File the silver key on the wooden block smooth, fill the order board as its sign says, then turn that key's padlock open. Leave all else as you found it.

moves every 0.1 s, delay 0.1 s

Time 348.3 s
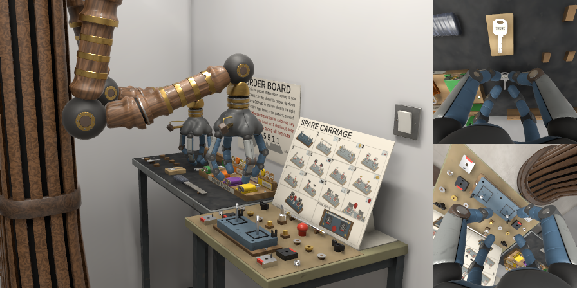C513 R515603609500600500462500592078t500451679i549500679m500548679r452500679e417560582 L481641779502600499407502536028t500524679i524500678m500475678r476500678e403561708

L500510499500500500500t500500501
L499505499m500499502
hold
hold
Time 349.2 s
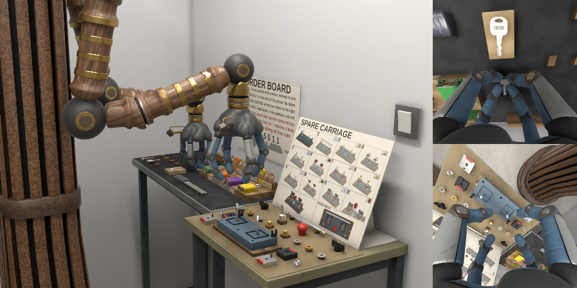C513 R514603609500600500462500592078t500451679i549500679m500548679r452500679e418560582 L481644779502600499407502536017t500518679i519500679m500481679r480500679e404561709

Lt500494500i495500500m500506500r505500500
Lt500494499i495500500m500501499r501500500
Lt500499499i497500500r500500499
Lt500496497i495500497m500507496r506500497
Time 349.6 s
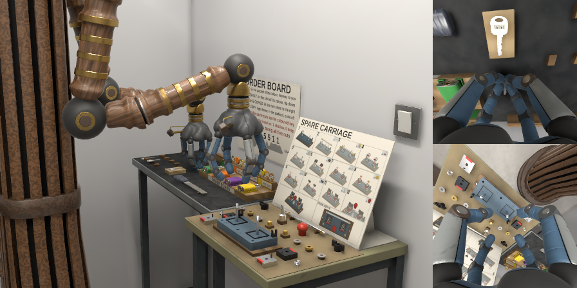C513 R515603609500600500462500592078t500451679i549500679m500548679r452500679e418560582 L481644779502600499407502536010t500513680i515500680m500483680r482500680e404561709

Lt500495497i494500496m500510496r508500496
Li494500496
L499502499
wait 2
L499500499
L499497499
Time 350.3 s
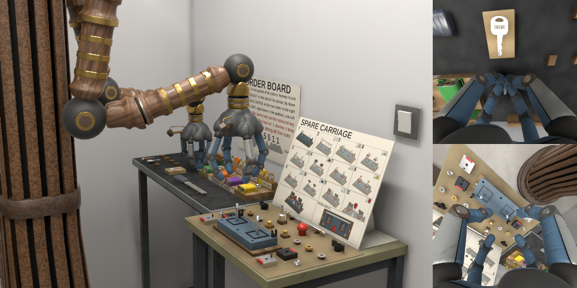C513 R514603609500600500462500592078t500451679i549500679m500548679r452500679e418560582 L481644778502600499407502536009t500513680i515500679m500484680r482500680e404561708

L499495499
L499494500
hold
hold
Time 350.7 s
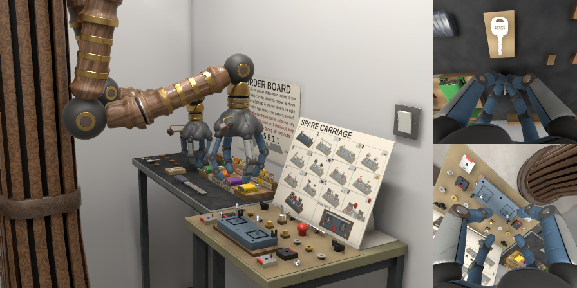C513 R515603609500600500462500592078t500451679i549500679m500548679r452500679e418560582 L481643778502600499407502536009t500513680i515500679m500484680r483500680e403561708

hold
hold
L499495498
L498490495
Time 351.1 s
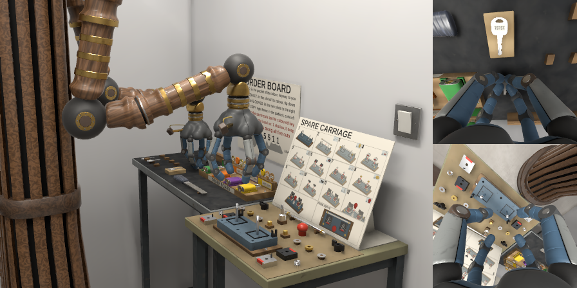C513 R515603609500600500462500592078t500451679i549500679m500548679r452500679e418560582 L481642778502600499407502536009t500513680i515500679m500484680r483500680e403561708

L496484487500499500500
L493480479
L490480468500498500500
L487483458500498500500
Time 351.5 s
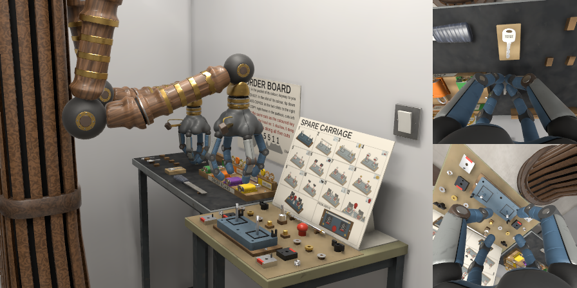C513 R515603609500600500462500592078t500451679i549500679m500548679r452500679e417560582 L479635772502600500406502535009t500513680i515500679m500484680r483500680e399562705

L485491452500497500500
L485499451499497500500
L486506455499498500500
L488509461499498500500
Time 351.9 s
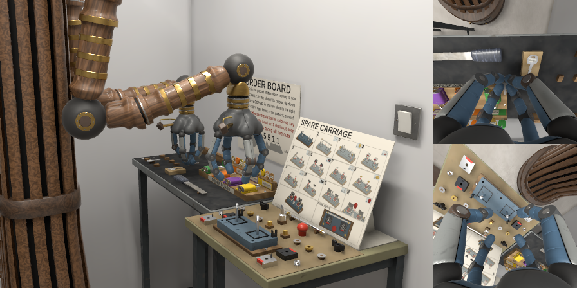C513 R514603609500600500462500592078t500451679i549500679m500548679r452500679e418560582 L472633750503600500405502531009t500513680i515500679m500484680r483500680e382563694

L491509471499498500500
L494507481
L497504491
hold
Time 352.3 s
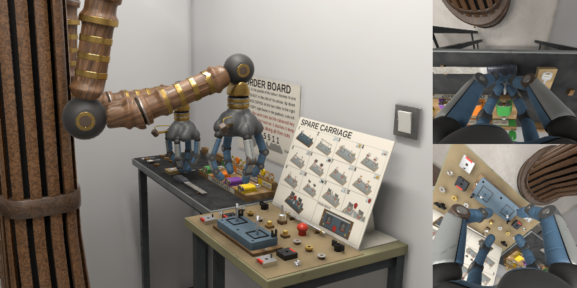C513 R515603609500600500462500592078t500451679i549500679m500548679r452500679e418560582 L470636741502600500404502529009t500513680i515500679m500484680r483500680e377563691

hold
hold
hold
L504499502
L510500504
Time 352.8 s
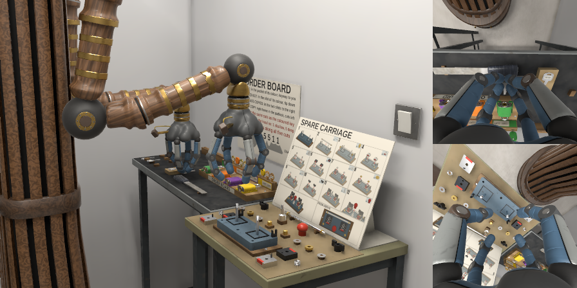C513 R515603609500600500462500592078t500451679i549500679m500548679r452500679e418560582 L470636741503600499404503529009t500513680i515500679m500484680r483500680e377563692

L515500507500499500500
L517500508
L513499507
L507499504
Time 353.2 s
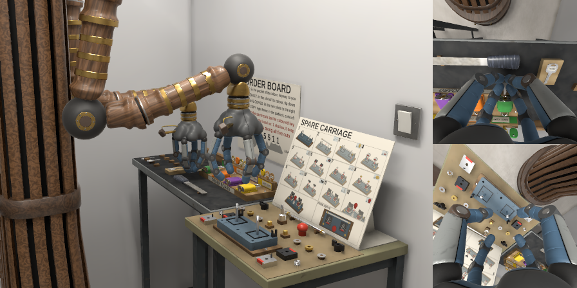C513 R515603609500600500462500592078t500451679i549500679m500548679r452500679e418560582 L477637744502600499404502528009t500513680i515500679m500484680r483500680e384563695

L502499501
L500499500
hold
hold
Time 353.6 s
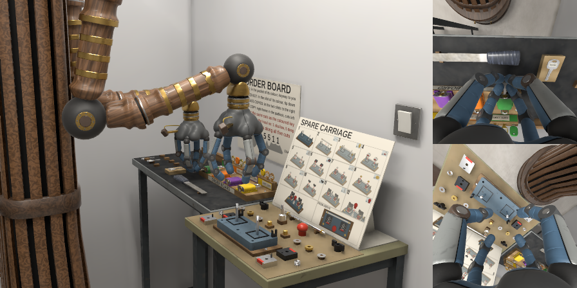C513 R514603609500600500462500592078t500451679i549500679m500548679r452500679e418560582 L478636745502600499404503528009t500513680i515500679m500484680r483500680e385563695

L501499500
L502499501
L503500501
L502500501
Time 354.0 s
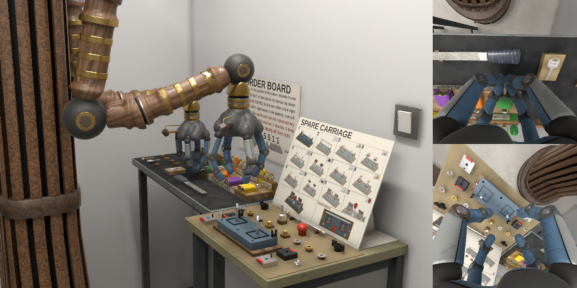C513 R515603609500600500462500592078t500451679i549500679m500548679r452500679e418560582 L479637745502600499404503528009t500513680i515500679m500484680r483500680e386563696

L501499501
hold
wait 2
L500499500
L502499501
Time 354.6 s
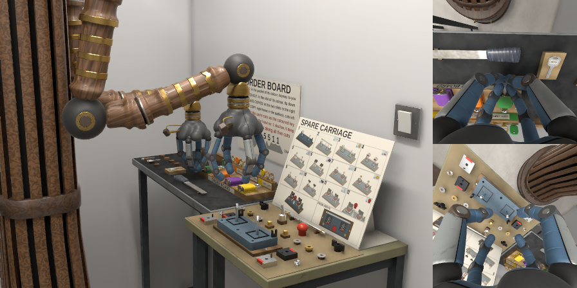C513 R515603609500600500462500592078t500451679i549500679m500548679r452500679e418560582 L480636745502600499404503528009t500513680i515500679m500484680r483500680e387563696

hold
hold
hold
L502500501
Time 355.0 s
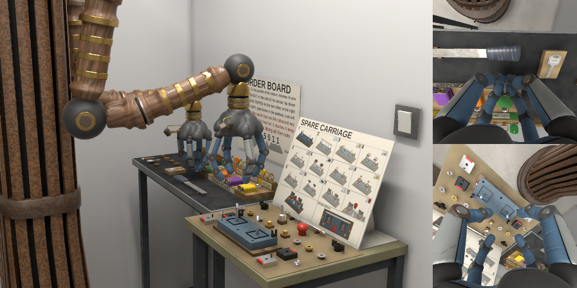C513 R515603609500600500462500592078t500451679i549500679m500548679r452500679e418560582 L480636746502600499404502528009t500513680i515500679m500484681r483500680e387563696

L506500503
L508499504
L507499504
L504499502
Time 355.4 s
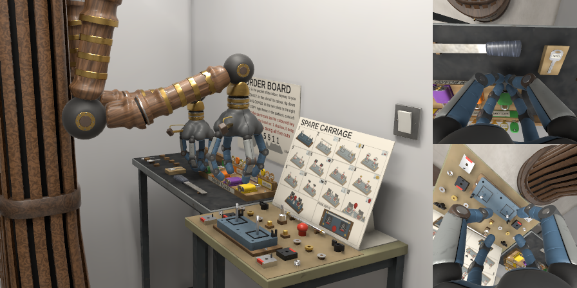C513 R515603609500600500462500592078t500451679i549500679m500548679r452500679e418560582 L484637747502600499404502528009t500513680i515500679m500484680r483500680e391563698

hold
hold
hold
Lt500496497i494500496m500508495r507500496
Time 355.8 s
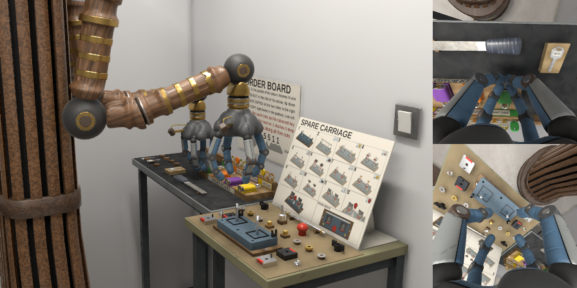C513 R515603609500600500462500592078t500451679i549500679m500548679r452500679e418560582 L484636748502600499404503528009t500513680i515500679m500484681r483500680e391563698

Lt500500498i499500498m500503497r504500498
Lt500505499i503500499m500498498r499500499
Lt500506500i504500500m500497499r498500499
Lt500506500i504500500m500496499r497500499
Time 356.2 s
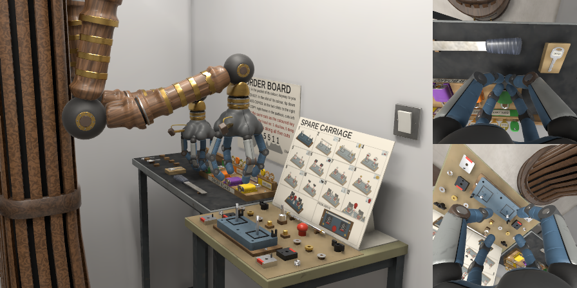C513 R515603609500600500462500592078t500451679i549500679m500548679r452500679e418560582 L484636748502600499404503528014t500517678i517500678m500483678r482500679e391563698

Lm500497500r498500500
Lt500501500
hold
hold
L498495499
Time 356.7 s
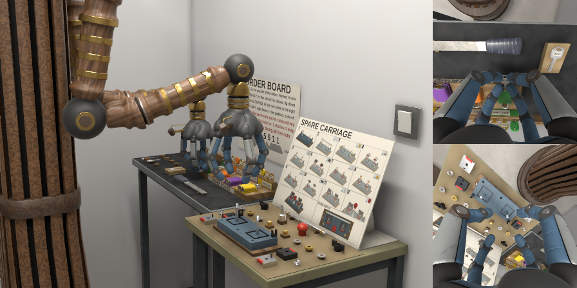C513 R515603609500600500462500592078t500451679i549500679m500548679r452500679e418560582 L484636748502600499404503528020t500520679i520500678m500480678r480500679e391563698

L497492498501500499500
L492497496503501496500
L486503493504501494500t500498500i498500500m500502500r502500500
L481508490505501492500t500495500i496500500m500504500r504500500
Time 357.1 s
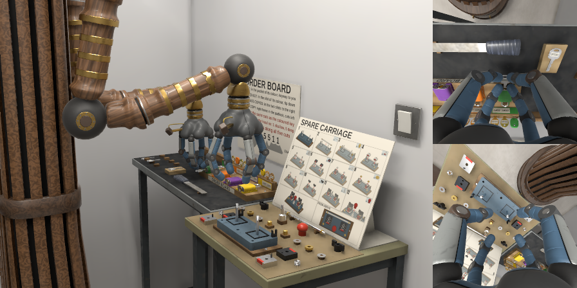C513 R515603609500600500462500592078t500451679i549500679m500548679r452500679e418560582 L481635746507600503405506529019t500519679i520500678m500480678r480500679e384563695

L483510490505501492500r505500500
L490511495504501495500t500496500i496500500m500504500r505500500
L499509500502500497500t500498499i497500499m500503499r504500499
L506506503t500496498i494500497m500506497r506500497
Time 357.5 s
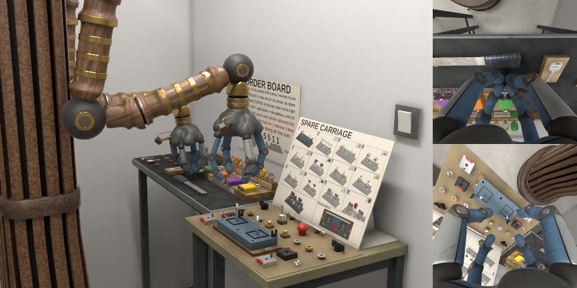C513 R514603609500600500462500592078t500451679i549500679m500548679r452500679e418560582 L477640744515598508406512531009t500514679i515500679m500485678r486500679e375562690

L508501504t500499500i499500500m500501500r501500500
L508499504t500497499i496500498m498503499r503498499
L505500503t500498499i498499499m499501500r502499499
Lt500497498i496500498m499504498r504499498
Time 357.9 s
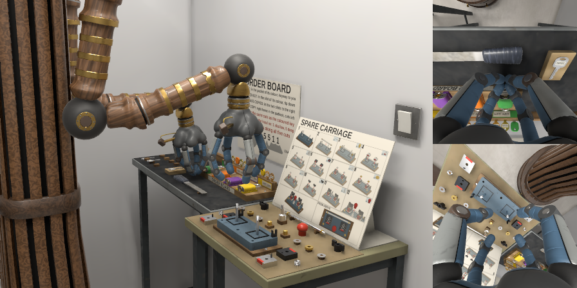C513 R515603609500600500462500592078t500451679i549500679m500548679r452500679e418560582 L480640746515598508406512530005t500513678i513500677m500488677r488501678e377563692

L500499500t500501501i501500502m500498502r498499502
Lm499498502r498499502
hold
Lr498499501
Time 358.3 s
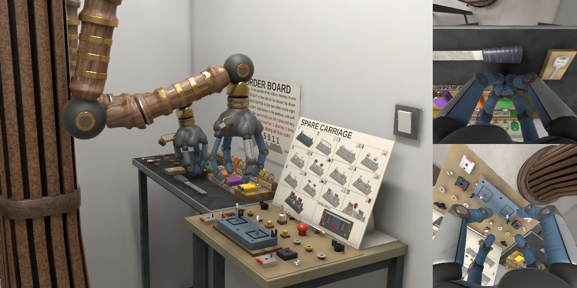C513 R514603609500600500462500592078t500451679i549500679m500548679r452500679e418560582 L480640746516598508406512530007t500514679i514500679m501487679r488501679e377563692

hold
Lr497499501
L498498499
L496495498r497498501
L492490500
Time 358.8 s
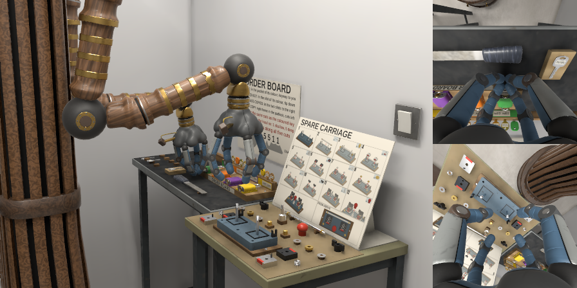C513 R515603609500600500462500592078t500451679i549500679m500548679r452500679e418560582 L480639746516598508406513530008t500514679i514500679m500486679r485500679e377563691

L488485503500500501500r500500499
L482484511499500502500
L478485520t500502500i502500500m500498500r499501500
L474490530499500502500t500508500i508500500m500492500r493500501
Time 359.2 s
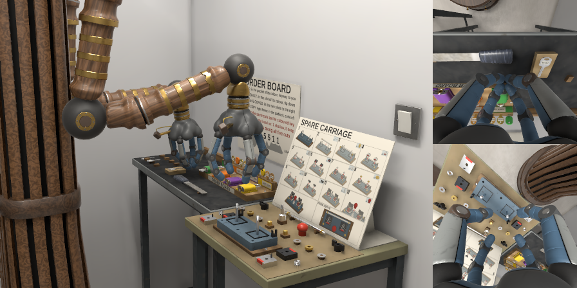C513 R515603609500600500462500592078t500451679i549500679m500548679r452500679e418560582 L473633750514599508405511530008t500514679i514500679m500486679r485500679e374562690

L471495536498500503500t500513500i513500500m500487500r487500501
L469498538498500503500t500512500i513500500m500487500r487500500
L468498539499500503500t500508500
L468498538499500504500
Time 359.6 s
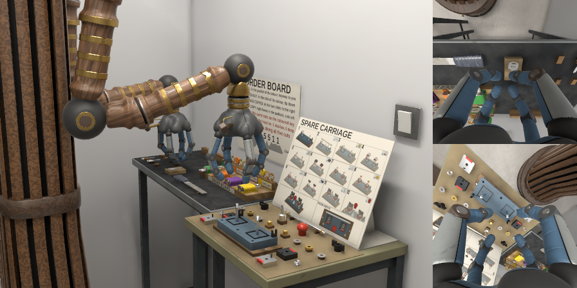C513 R515603609500600500462500592078t500451679i549500679m500548679r452500679e418560582 L460632767510599505405509531034t500528679i527500679m500473679r473500679e376563692

L468497538499499504500
L469497538499499504500
L469498539499500503500
L469498539499500503500
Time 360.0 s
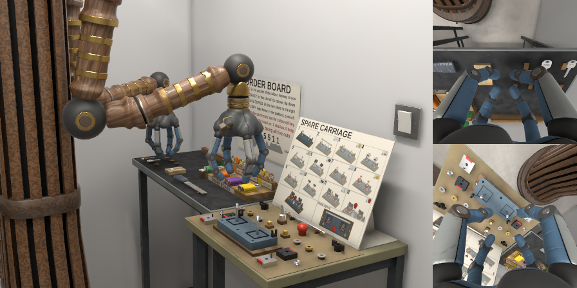C513 R515603609500600500462500592078t500451679i549500679m500548679r452500679e418560582 L446631784506600502405505530037t500529679i529500679m500472679r471500679e382563697

L469497537499500504500
L471497533499500504500
L475498529
L483498521500500502500
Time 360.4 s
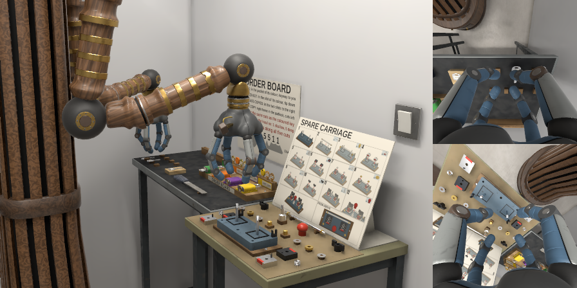C513 R515603609500600500462500592078t500451679i549500679m500548679r452500679e418560582 L433630799502600500405502530037t500529679i529500679m500471679r471500679e389563704

L489498513
L495498506
L498499501
hold
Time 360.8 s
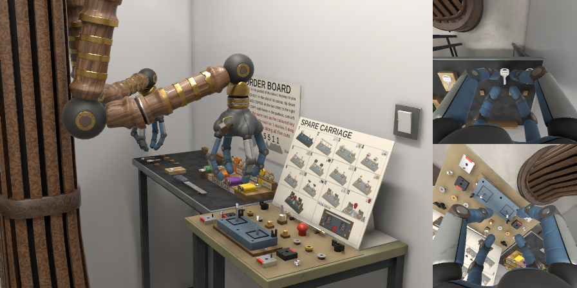C513 R514603609500600500462500592078t500451679i549500679m500548679r452500679e418560582 L430630803501600500405501530037t500529679i529500679m500472679r471500679e392562706

hold
hold
hold
L500503499t500497500i497500500m500503500r503500500
L500509499t500494500i495500500m500505500r505500500
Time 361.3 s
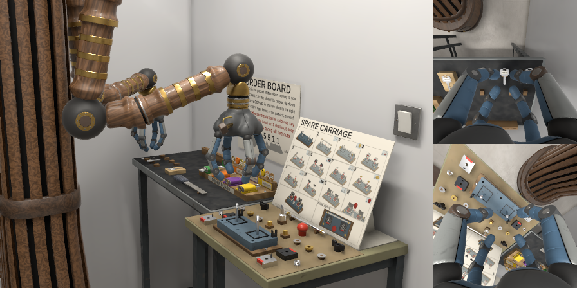C513 R514603609500600500462500592078t500451679i549500679m500548679r452500679e418560582 L430630803500600500405500530037t500529679i529500679m500471679r471500679e391562706

L500516499t500497500i497500500m500502500r502500500
L500521499t500496498i494500497m500505497r506500497
L500520499t500499500i498500500m500502500r502500500
L500516499t500497499i496500499m500504499r504500499
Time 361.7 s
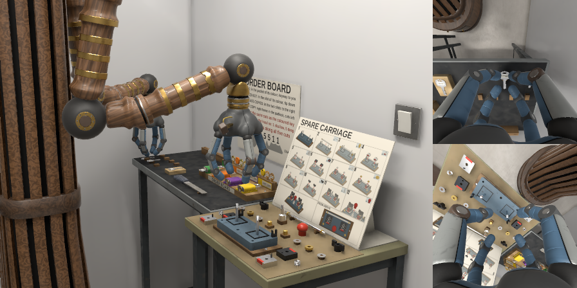C513 R514603609500600500462500592078t500451679i549500679m500548679r452500679e418560582 L431638803500600500405500530027t500524678i523500678m500476678r476500678e392562707

L500510499t500496499i495500499m500504499r504500499
L499504499t500500501i500499500m500500501r500500501
L499501498t500502501
Li503500501
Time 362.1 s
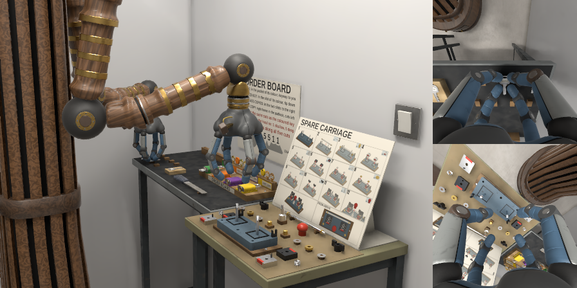C513 R514603609500600500462500592078t500451679i549500679m500548679r452500679e418560582 L431642803500600500405500530022t500521678i520500678m500479677r479500678e392562707

Lt500501500r499500500
Lt500497500i498500501m500503500r503500500
Lt500495500i496500501m500505500r506500500
Lt500495500i495500500m500506500r505500500
Lt500495500i494500500m500506500r506500500
